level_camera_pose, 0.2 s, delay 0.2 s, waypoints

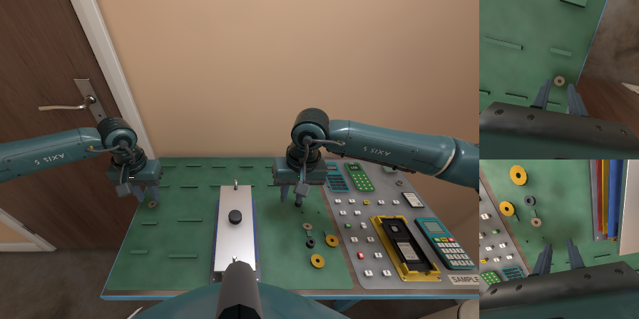R 131 428 318, 0 100 0, -100 0 0, 28. L -249 459 343, 0 100 0, -100 0 0, 32. Base. Head 0 43. Camera 502, 0 68 73, 100 0 0
R533607329500600500400500500028 L438615336500600500400500500032 B500500500 E500500

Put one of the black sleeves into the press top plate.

R542613336500600499400500500028 E497500
